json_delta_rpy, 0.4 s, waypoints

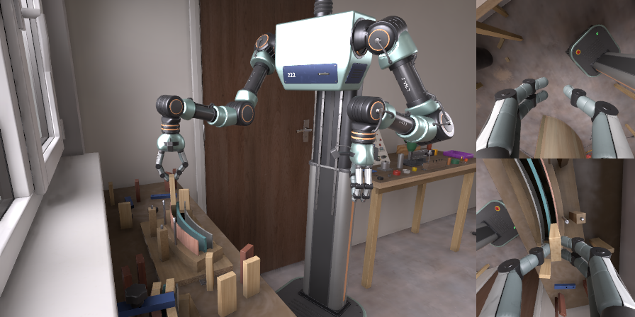R 587 -216 1017, 3 -2 -100, 86 -50 4, 11, tips 0 -15 145, 12 14 147, -12 14 147. L 305 299 1017, 0 -1 -100, -75 -66 1, 23, tips 0 21 145, 12 -19 146, -12 -19 146. Base. Camera 1084 635 1320, -67 -70 -25, -72 69 -1

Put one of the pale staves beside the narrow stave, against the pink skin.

{"right": {"position": {"x": 0.3, "y": -0.2, "z": -11.0}, "rotation": {"roll": 0.0, "pitch": 0.4, "yaw": 0.0}, "grip": 0.00, "thumb": {"thumb_x": 0.0, "thumb_y": 16.3, "thumb_z": -7.3}, "index": {"index_x": 0.0, "index_y": -12.7, "index_z": -4.7}, "middle": {"middle_x": 0.0, "middle_y": -12.6, "middle_z": -4.6}}, "left": {"position": {"x": -0.1, "y": -0.2, "z": 0.1}, "rotation": {"roll": 0.1, "pitch": 0.0, "yaw": 0.0}, "thumb": {"thumb_x": 0.0, "thumb_y": 0.8, "thumb_z": -0.1}, "index": {"index_x": 0.0, "index_y": 0.0, "index_z": -0.1}, "middle": {"middle_x": 0.0, "middle_y": 0.0, "middle_z": -0.1}}, "base": {"forward": 0.1, "left": -0.2, "turn_left": 0.0}}
